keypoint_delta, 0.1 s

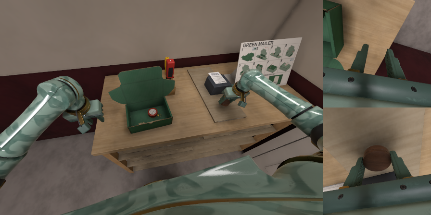R 378 521 437, -2 97 22, -100 0 -9, 50. L -280 426 251, -7 98 17, -96 -2 -27, 35. Base. Head -15 53. Camera 573, 0 80 60, 100 0 0

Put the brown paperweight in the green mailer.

R487460490493501500507501502 L500500500 B500500500 E500500
